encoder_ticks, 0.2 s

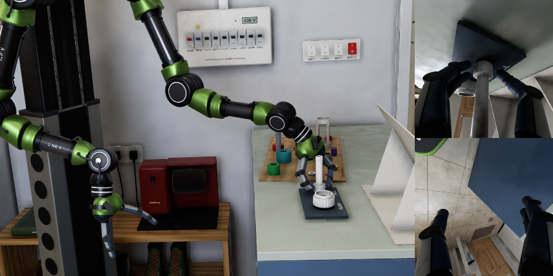R joints -25 -31 103 -17 -74 -21, 296 -145 834, 47 28 -83, 42 76 50, 126, tips 0 -75 146, 12 74 147, -12 74 147. L joints 7 16 68 -18 -39 -115, 684 269 919, 38 -30 -88, 62 79 0, 44, tips 0 31 145, 12 -30 147, -12 -30 147. Torso joints 796. Base. Camera 1333 -1201 1500, -56 79 -26, 82 57 -5
1759,1695,3220,1853,1200,1806,126,0,-75,146,12,74,147,-12,74,147,2128,2233,2820,1843,1606,739,44,0,31,145,12,-30,147,-12,-30,147,796,0,0,2048

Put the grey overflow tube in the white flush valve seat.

1759,1695,3220,1853,1200,1806,126,0,-75,146,12,74,147,-12,74,147,2127,2233,2830,1843,1595,736,44,0,31,145,12,-30,147,-12,-30,147,796,0,0,2048
